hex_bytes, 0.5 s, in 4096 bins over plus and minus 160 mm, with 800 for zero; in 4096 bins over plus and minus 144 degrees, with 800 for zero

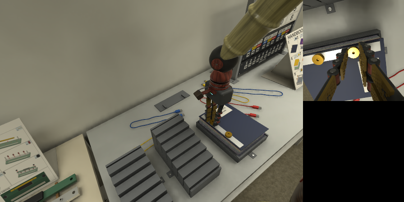R 187 524 442, 0 100 -1, -35 1 94, 22. Base. Camera 630, -10 65 75, 99 15 0

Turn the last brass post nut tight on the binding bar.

8008027F78017FDA8CB7B800800800
